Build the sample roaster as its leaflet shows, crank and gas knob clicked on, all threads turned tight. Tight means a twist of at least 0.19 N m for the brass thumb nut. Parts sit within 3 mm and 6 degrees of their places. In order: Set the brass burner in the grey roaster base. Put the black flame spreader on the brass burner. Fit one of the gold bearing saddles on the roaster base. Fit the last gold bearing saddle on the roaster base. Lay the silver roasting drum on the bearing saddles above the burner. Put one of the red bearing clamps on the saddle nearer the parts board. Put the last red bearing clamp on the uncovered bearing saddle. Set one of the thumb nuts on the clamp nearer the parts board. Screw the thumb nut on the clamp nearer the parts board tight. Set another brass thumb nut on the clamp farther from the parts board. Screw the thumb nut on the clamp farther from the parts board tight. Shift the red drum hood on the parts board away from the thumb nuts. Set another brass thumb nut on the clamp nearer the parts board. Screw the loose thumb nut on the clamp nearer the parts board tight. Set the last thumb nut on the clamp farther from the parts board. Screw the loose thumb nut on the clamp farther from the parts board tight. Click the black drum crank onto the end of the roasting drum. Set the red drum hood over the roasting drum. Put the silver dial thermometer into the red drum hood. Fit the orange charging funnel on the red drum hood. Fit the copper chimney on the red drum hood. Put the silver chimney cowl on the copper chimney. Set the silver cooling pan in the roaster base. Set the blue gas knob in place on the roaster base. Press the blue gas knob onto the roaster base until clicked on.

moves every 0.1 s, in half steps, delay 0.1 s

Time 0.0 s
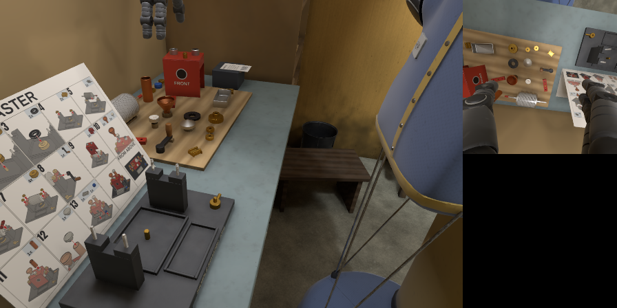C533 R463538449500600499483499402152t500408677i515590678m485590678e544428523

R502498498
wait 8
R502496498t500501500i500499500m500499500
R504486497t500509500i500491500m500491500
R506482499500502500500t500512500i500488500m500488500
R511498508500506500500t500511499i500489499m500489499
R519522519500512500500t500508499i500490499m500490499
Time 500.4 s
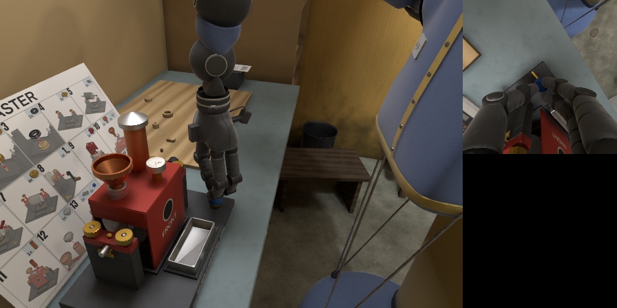C533 R494605378501600496554497416005t500485676i515514677m485513678e496474480

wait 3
R502500498
R502504498
R502506498
R502506500
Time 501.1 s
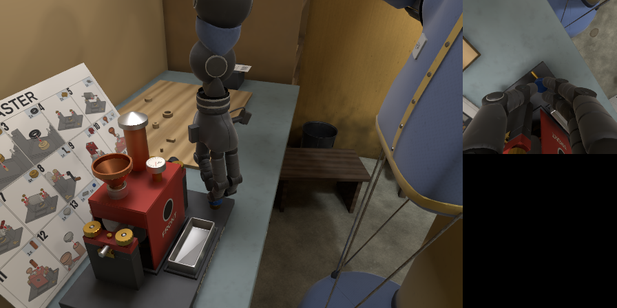C533 R494605378501600496554496416007t500484677i515514678m485514678e496474479

R502508500
R502512500i500501501m500501501
R500514500
R500516500i500502502
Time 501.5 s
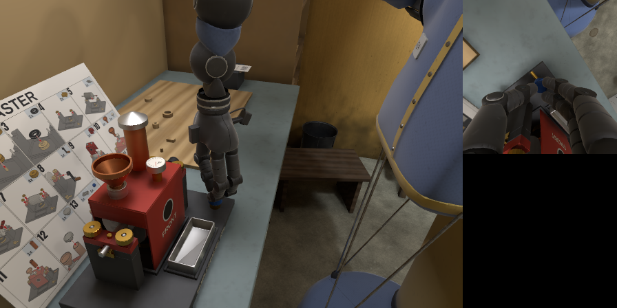C533 R494606378501600496554496416007t500484677i515514677m485514677e495475480

R500518500m500502502
R500520500t500499500i500502502
R500522502i500502502
R500524502m500503502
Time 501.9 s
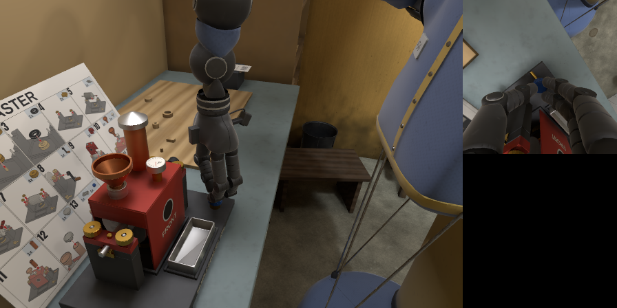C533 R494606378501600496554496416007t500484676i515514677m485513677e495476480

R500526502i500503503
R500528502504500501500m500504503
R500530502t500499501
R500500498500500500500
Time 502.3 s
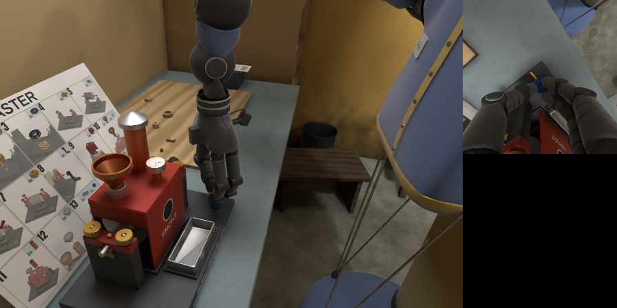C533 R494606378501600496554496416007t500484676i515513677m485513677e495476480

R500498500502500502500i500504504m500505504
R502502500502500502500i500504502
Ri500499499m500499499
Rt500501500m500497498
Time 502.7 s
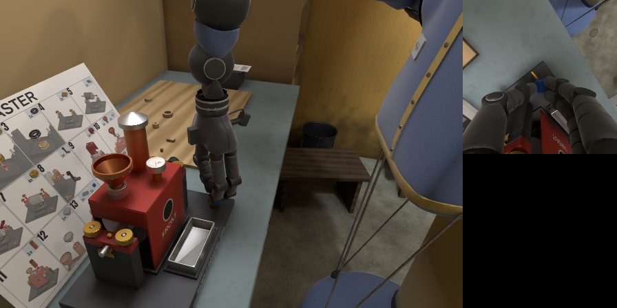C533 R494606378501600496554496416012t500483677i515517680m485518681e495476480

Ri500498498
R502500500t500501499m500499499
R500504500502502502500
R500506500
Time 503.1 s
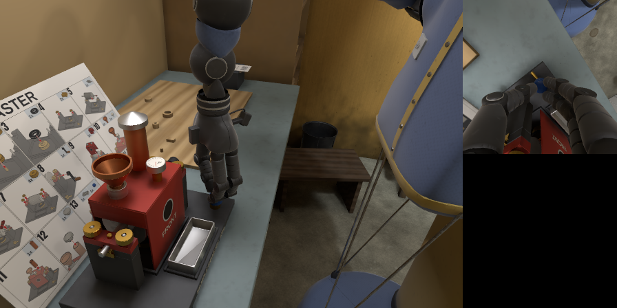C533 R494606378501600496554497416009t500484676i515516678m485516679e495476479

R502508498i500498500
R502510498m500498499
R502512500
R502516500
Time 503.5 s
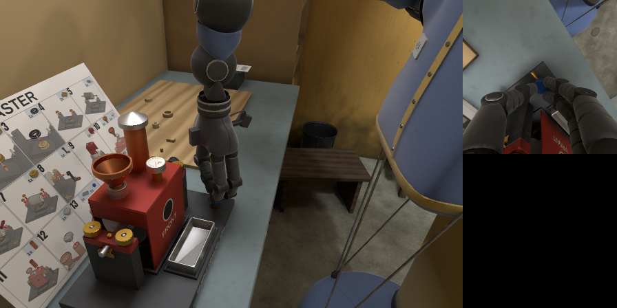C533 R494607378500600497554497416009t500484676i515516678m485516678e495476479

R502518500i500498499
R502520500t500503499i500495498m500496499
R502522500t500508497i500492497m500493498
R502524500t500514495i500487496m500488496
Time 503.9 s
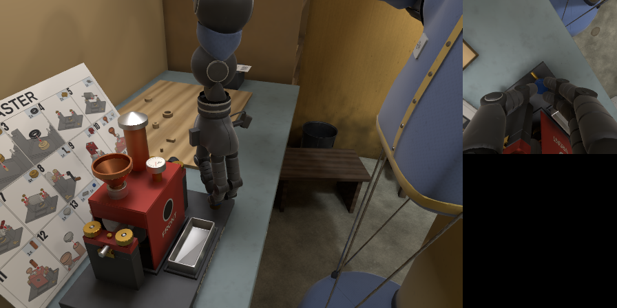C533 R494607378500600497554497416009t500484675i515516678m485516678e495477479

Rt500520491i500482493m500483493
Rt500521490i500480492m500481492
Rt500521490
Rt500521491i500479492m500480492
Rt500520491i500478491
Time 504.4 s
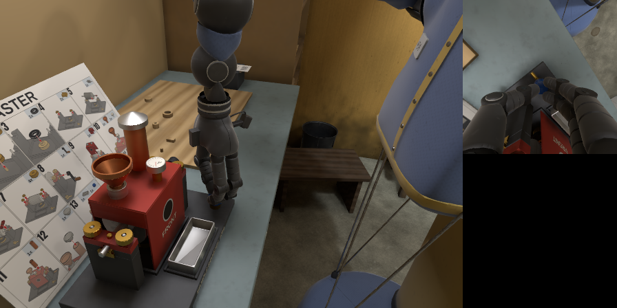C533 R494607378500600497554497416005t500488673i515516678m485516678e495477479

Rm500479491
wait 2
R502516500t500516493i500481492m500482493
R502508500t500505498i500492496m500492496
R502502500t500492502i500503499m500504499
R502498500t500487503i500508500m500508500
Rt500485504i500509501m500509501
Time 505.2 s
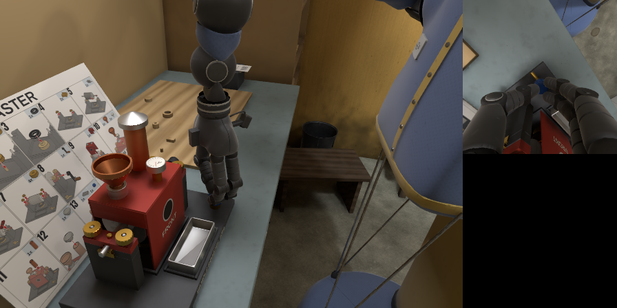C533 R494607378500600497554497416008t500487673i515517677m485517677e495477479

Rt500487503
R502502498t500496501i500502501m500502501
R502504498502500500500t500501500
R500506498i500499500m500499500
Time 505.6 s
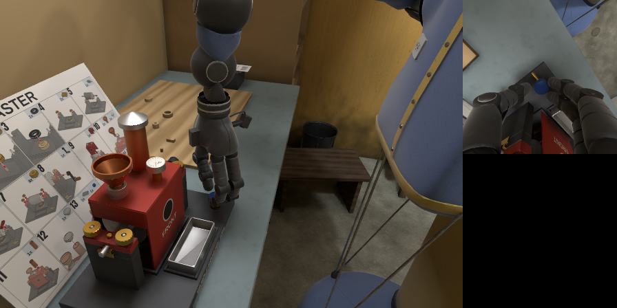C533 R494608378500600497554497416029t500473677i515524678m485524678e495477479

R500506498
hold
hold
hold
Rt500505500i500494500
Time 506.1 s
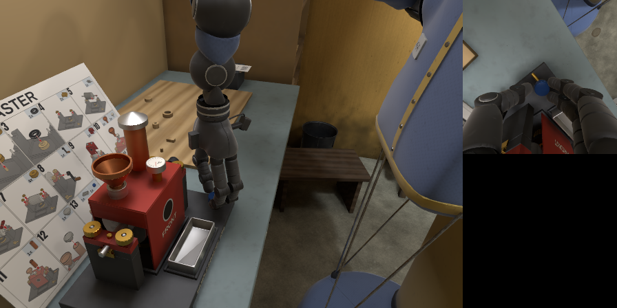C533 R494609378501600498554498416027t500475677i515524678m485524678e494478479

hold
Rt500505500i500499500
Rt500501500i500498499
Rt500507497i500492497m500494498
Rt500513494i500486495m500489496
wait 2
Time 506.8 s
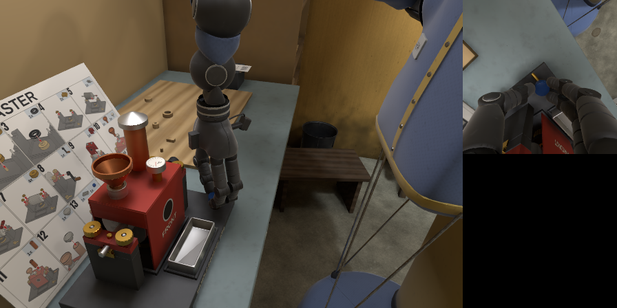C533 R494609378501600498554498416018t500480676i515521678m485522678e494478478

Rt500511496m500491498
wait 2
R502496498
hold
R502494498
Rt500514495i500487496m500490497e502494498
Rt500516494i500485495m500488496
Rt500517492i500484494m500487495
hold
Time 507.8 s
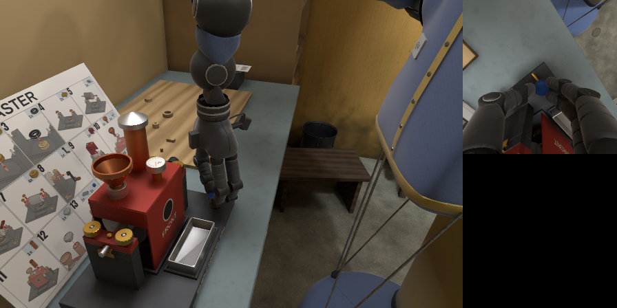C533 R494608378501600498554498416018t500481676i515520678m485521678e495476478

R500496498t500518492i500484494m500487495
Rt500517493m500486495
hold
Rt500506498i500493498m500495499
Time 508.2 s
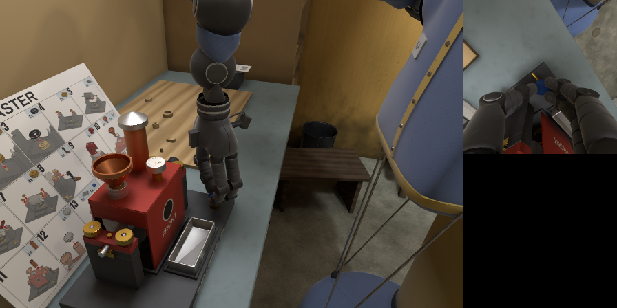C533 R494607378500600498554498416009t500486674i515517677m485518676e495476478

Rt500493503i500503501m500503501
Rt500491503i500504501m500505501
Rt500490503i500506501m500506501
Rt500489503i500507501m500507501
Rt500486502i500511500m500509500
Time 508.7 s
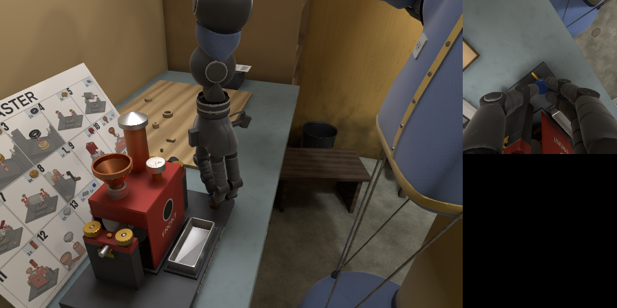C533 R494607378500600498554498416014t500484674i515520678m485521677e495476478

Rt500484502i500513500m500509501
Rt500489501i500509500m500506500
Rt500495501i500503500
hold
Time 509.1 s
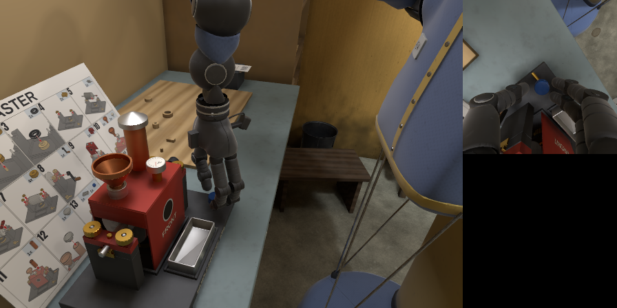C533 R494608378501600498554498416043t500467676i515533678m485531678e495476478

Rm500501500
hold
R502492498
R502482498
R506470497
R511458494
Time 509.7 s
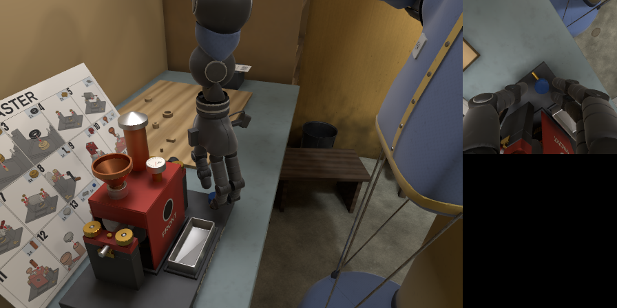C533 R494607378500600498554498416044t500466677i515533678m485532678e495475478

R519446491
R531440489502500502500e516458496
R538436486e517454493
R540436486e518458497
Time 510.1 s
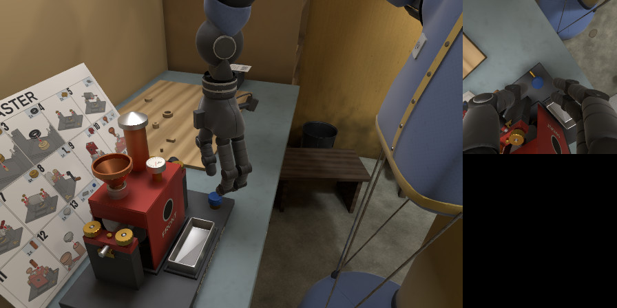C533 R499594377500600498554499416044t500466677i515533678m485532678e499465478

R534442487e514466502
R529454490e512474502
R519470493e508482501
hold
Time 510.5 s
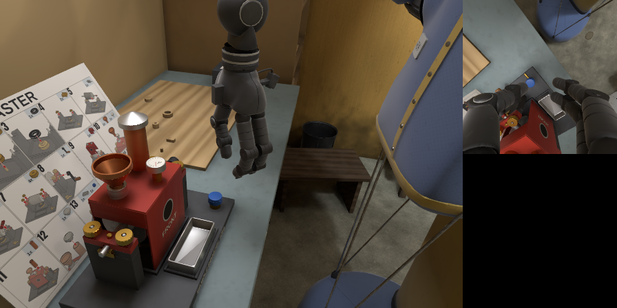C533 R505584375499600498554499416044t500466677i515533678m485532678e502459478

hold
R502500498
hold
hold
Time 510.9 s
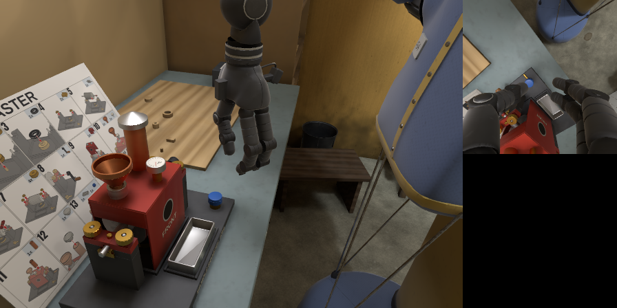C533 R506582375500600498554499416044t500466677i515533678m485532678e502458478

hold
hold
hold
hold
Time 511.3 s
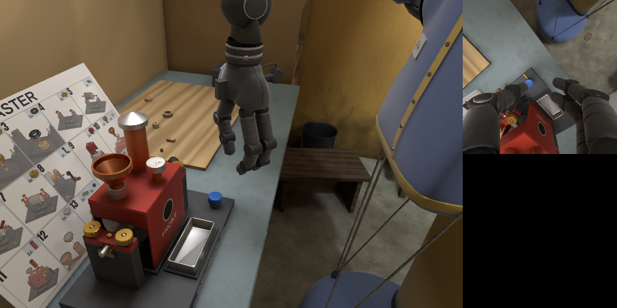C533 R506582375500600498554499416044t500466677i515533678m485532678e502458477

hold
hold
hold
hold
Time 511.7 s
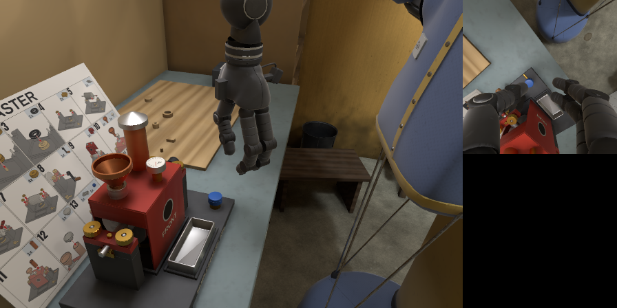C533 R506582375500600498554499416044t500466677i515533678m485532678e502458477

done
